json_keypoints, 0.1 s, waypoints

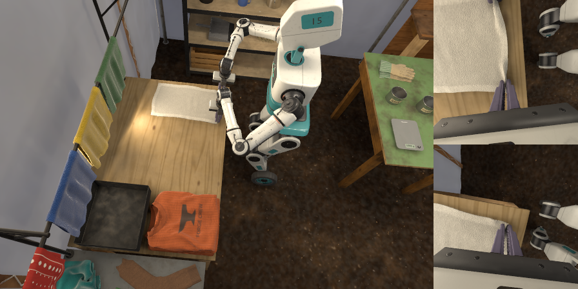R 414 -62 815, 7 1 -100, -100 -6 -7, 7. L 406 145 815, 7 0 -100, -100 -6 -7, 6. Base. Camera 375 1076 2304, 1 -46 -89, -99 -13 6
{"right": {"points": [405.4, -63.1, 934.4, 427.4, -61.1, 815.6, 400.2, -62.8, 813.7]}, "left": {"points": [397.6, 144.3, 934.4, 393.1, 143.9, 813.8, 419.0, 145.4, 815.6]}, "base": [0.0, 0.0, 0.000]}

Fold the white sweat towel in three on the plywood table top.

{"right": {"points": [409.1, -62.3, 931.4, 431.7, -61.2, 812.7, 403.9, -62.9, 810.7]}, "left": {"points": [400.7, 145.0, 930.9, 395.6, 144.0, 810.2, 422.9, 145.7, 812.2]}, "base": [-0.5, 0.0, 0.000]}
